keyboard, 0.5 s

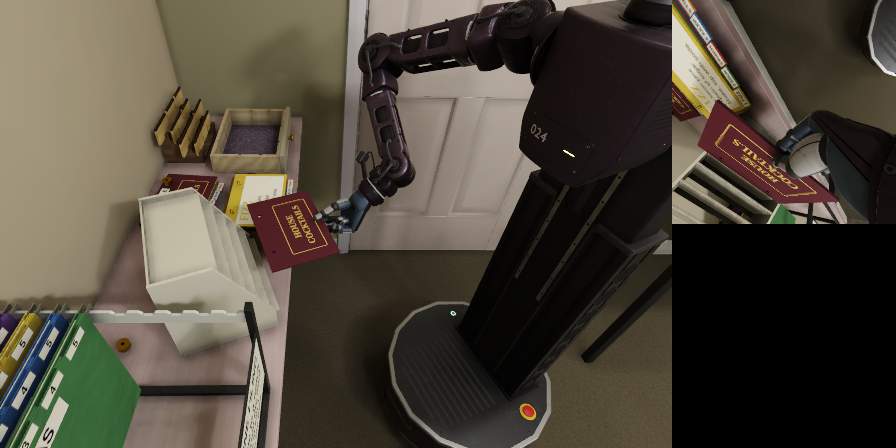R -22 594 609, -92 0 -38, 1 100 0, 0, tips 13 33 104, 20 43 106, 5 43 104, -8 34 50, -18 33 45. Base. Camera 1466, 2 70 71, 100 -3 0

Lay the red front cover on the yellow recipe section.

> a44 w102 i1 e10 l5 ring 0 0 -1 little 0 1 -2
